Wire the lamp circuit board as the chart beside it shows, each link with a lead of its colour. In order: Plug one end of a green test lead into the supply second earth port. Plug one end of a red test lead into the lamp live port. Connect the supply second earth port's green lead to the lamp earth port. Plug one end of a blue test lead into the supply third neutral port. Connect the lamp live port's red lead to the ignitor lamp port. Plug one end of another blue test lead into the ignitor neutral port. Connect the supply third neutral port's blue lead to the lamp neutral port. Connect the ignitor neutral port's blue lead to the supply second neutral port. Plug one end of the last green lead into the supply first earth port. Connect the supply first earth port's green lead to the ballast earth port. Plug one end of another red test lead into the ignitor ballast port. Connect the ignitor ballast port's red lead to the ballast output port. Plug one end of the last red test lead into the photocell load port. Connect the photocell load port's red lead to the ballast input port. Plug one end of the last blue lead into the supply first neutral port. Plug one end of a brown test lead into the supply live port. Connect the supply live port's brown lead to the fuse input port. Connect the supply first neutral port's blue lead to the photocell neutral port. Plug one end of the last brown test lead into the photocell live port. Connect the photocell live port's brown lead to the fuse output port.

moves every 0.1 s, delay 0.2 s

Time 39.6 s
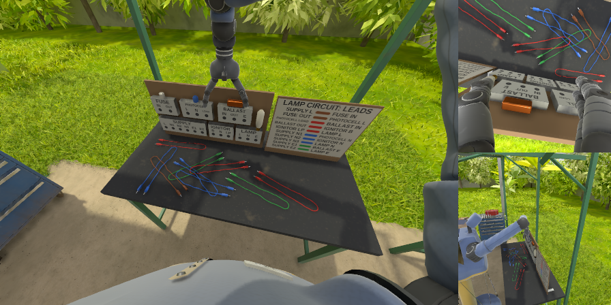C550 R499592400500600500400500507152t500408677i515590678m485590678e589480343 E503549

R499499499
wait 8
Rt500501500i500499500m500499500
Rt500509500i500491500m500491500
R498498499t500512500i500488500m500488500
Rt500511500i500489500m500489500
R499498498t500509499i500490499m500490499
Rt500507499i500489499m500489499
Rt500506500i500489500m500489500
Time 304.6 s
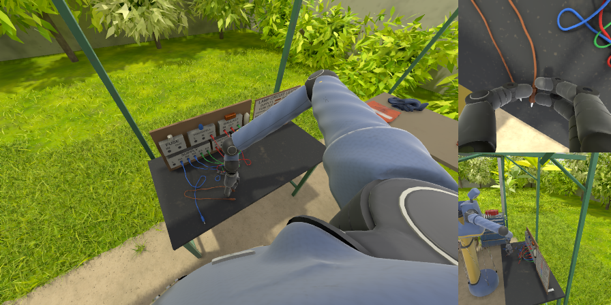C550 R504716360499600500552501585003t500485658i515509659m485511660e590568387 E477549

R470466504499539500500t500507497m500494498
R469465504499539500500i500494497m500494497
R468465504499540500500t500508496m500493497
R468465504499540501500e487487504
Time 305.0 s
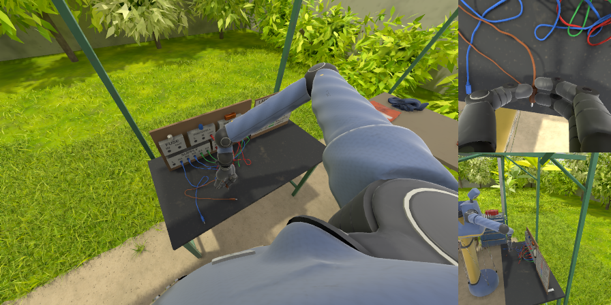C550 R494702362499600499589502546003t500485659i515509660m485511660e584563389 E477549

R469466505499540501500t500509495i500493496m500492496
R469466504499540501500
R469468504499539501500
R469470504500538501500t500510494i500492495m500491495
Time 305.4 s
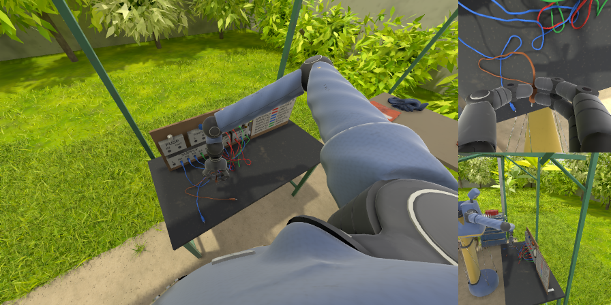C550 R482689365497600499600503491003t500485659i515509660m485511660e578558391 E477549

R470476503500537501500e480492503
R471484502500535501500t500511493i500491495m500490494
R472494503500536500500
R470503504500538500500
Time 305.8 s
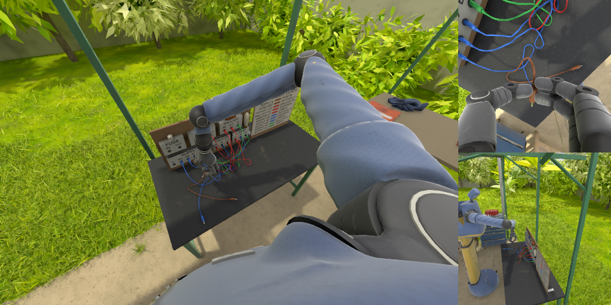C550 R469678367495600501580505441002t500485659i515509660m485511660e569555392 E477549

R468510504501539501500t500513492i500490494m500489494
R469513504501539501500e466504501
R469513504501539501500e461497500
R468513503502539501500t500514491i500489493m500488493e462504499
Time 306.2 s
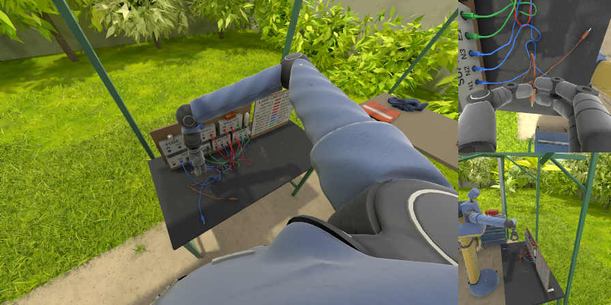C550 R457680370495600504538505407002t500485659i515509660m485511660e556559393 E477549

R468514503502540501500e466515498
R469514503501540501500e461509496
R469514504501540500500t500515491i500488493m500487493e458504495
R468514505502540500500e460507494
